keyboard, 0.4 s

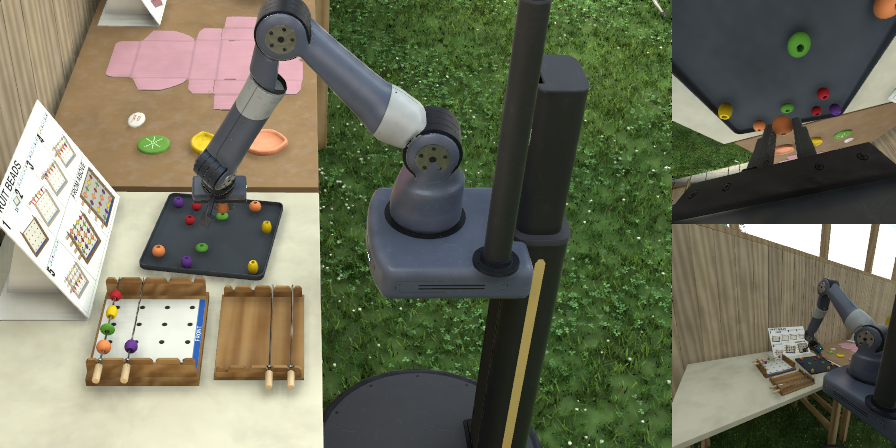R -219 1291 1786, -3 81 58, -100 0 -5, 26. Base. Camera 1376, 1 60 80, 100 -2 0

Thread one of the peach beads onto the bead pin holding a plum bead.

> a63 r8 s59 k13 x26
